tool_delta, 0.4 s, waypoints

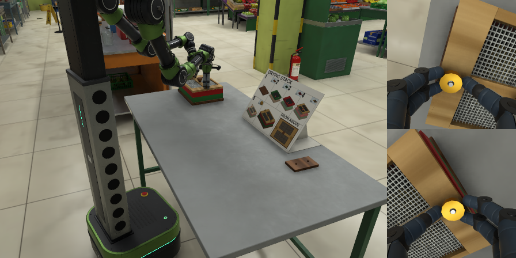R 74 634 1795, 0 100 0, -10 0 -99, 23, tips 0 -20 144, 12 24 147, -12 17 145. L -9 634 2010, 0 100 1, 55 0 -83, 23, tips 0 22 144, 12 -19 146, -12 -18 146. Base. Camera 746, -1 46 89, 100 1 0

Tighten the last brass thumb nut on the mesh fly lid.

R501500501501501386501t500500500i500499500m500499500 L500501502499499386501t500501500i500499500m500501500
